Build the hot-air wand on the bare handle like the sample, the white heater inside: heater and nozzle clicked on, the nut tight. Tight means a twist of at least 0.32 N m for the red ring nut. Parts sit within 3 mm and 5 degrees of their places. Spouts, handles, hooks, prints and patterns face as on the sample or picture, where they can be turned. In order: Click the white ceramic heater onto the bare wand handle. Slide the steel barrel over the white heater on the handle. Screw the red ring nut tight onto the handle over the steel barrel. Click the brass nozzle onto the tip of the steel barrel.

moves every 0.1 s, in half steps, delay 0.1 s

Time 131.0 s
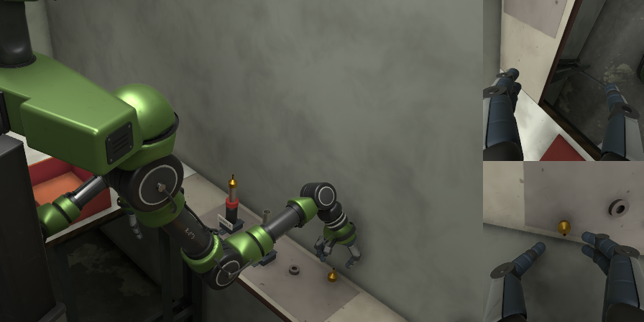C534 R583775542507599513411500546055t500463646i512536646m488536647e498728488 L443779591537584539462552424126t500575645i512426647m488426647e372739519

R497498500
hold
hold
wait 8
R499508502t500505500i500495500m500495500
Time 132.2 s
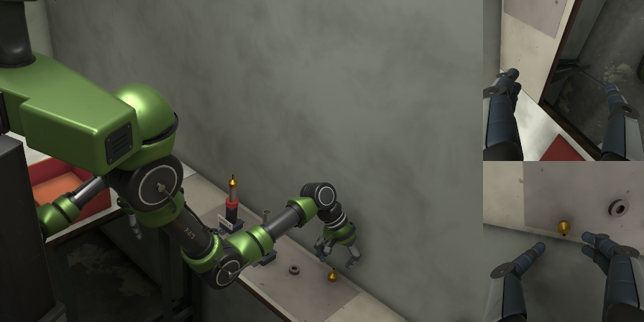C534 R583775542507599513411500546055t500463646i512536646m488536647e498728488 L443779591537584539462552424126t500575645i512426647m488426647e372739519

R499522502
R499540502t500505500m500495500
R497552500t500505500i500495500m500495500
R497556500t500505500i500495500m500494500
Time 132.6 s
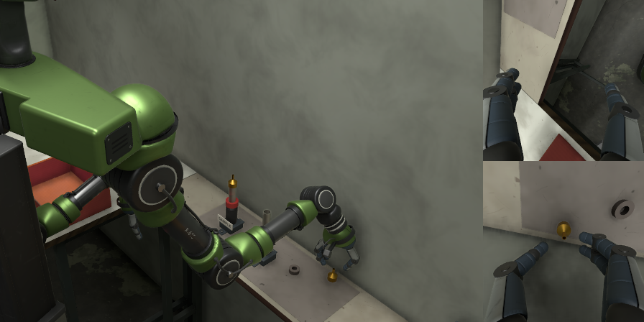C534 R583779543507599513411500546046t500468646i512531646m488531647e498728488 L443779591537584539462552424126t500575645i512426647m488426647e372739519

R497554497t500505500m500494500
R498542499t500505500i500495500m500494500
R498530499t500505500i500495500m500494500
R498516499t500505500m500494500
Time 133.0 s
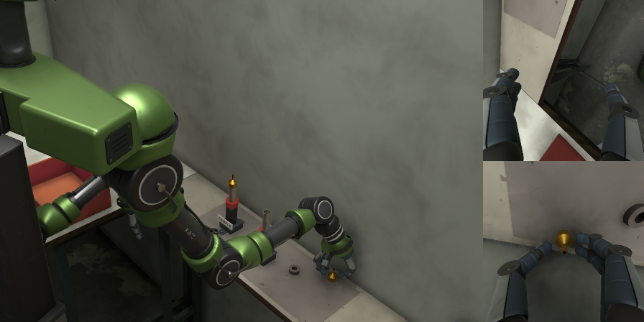C534 R583788543506599513411500546034t500474646i512526646m488524647e498728488 L443779591537584539462552424126t500575645i512426647m488426647e372739519

Rt500505500i500496500m500494500
Rt500505500i500496500m500494500
Rt500505500i500496500m500494500
Rt500501500i500496501m500499500
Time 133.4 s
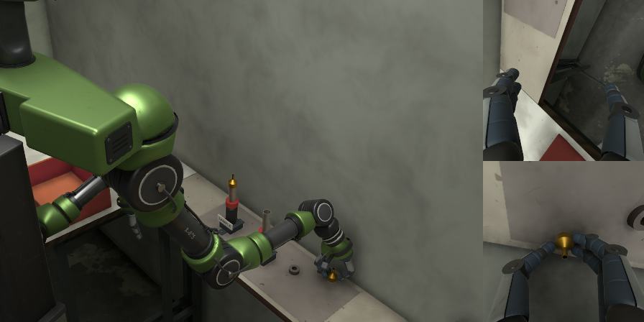C534 R583789543507599513411500546023t500480646i512521646m488518647e498728488 L443779591537584539462552424126t500575645i512426647m488426647e372739519

Rt500506498i500497499m500495498
Rt500518492i500488495m500485494
Rt500529485i500479491m500477490
R498498499498498499500t500531483i500476490m500474488
Ri500476490
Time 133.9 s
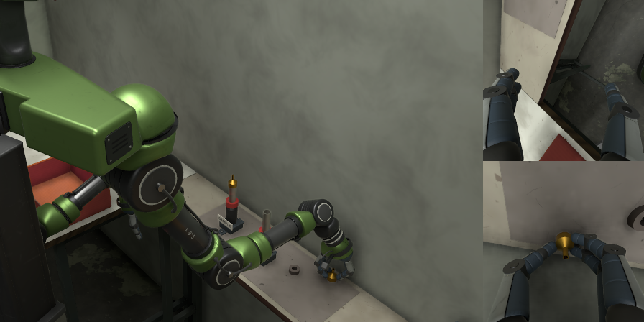C534 R583789543507599513411500546019t500482645i512519646m488517647e498728488 L443779591537584539462552424126t500575645i512426647m488426647e372739519

R494490500500496500500t500528485
R492476501500496500500
R481454507502492501500
R465432512502488501500
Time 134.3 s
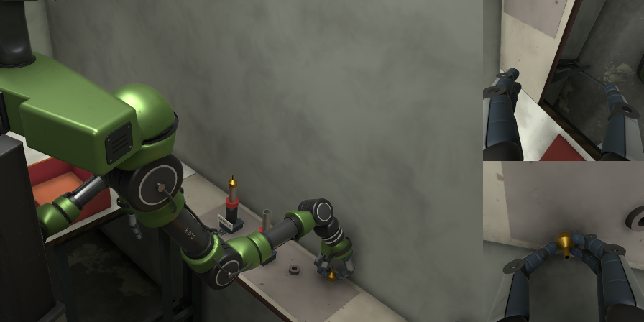C534 R583788543506599512411500545018t500483644i512520646m488517647e497728488 L443779591537584539462552424126t500575645i512426647m488426647e372739519

R446416519500482503500
R431406525502480504500
R423400528502478504500
R416400530502478504500
